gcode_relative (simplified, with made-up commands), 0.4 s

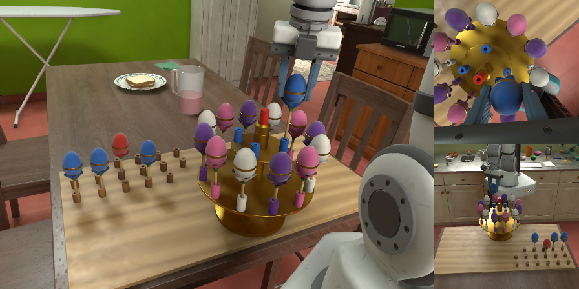R 339 -246 332, 5 -8 -100, -86 -50 -1, 40. Base. Camera 77 297 535, 55 -68 -49, -75 -66 7

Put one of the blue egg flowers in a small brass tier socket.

G91 G1 X-0.8 Y-2.8 Z-27.8 A1.6 B-0.5 C0.0 S51.8
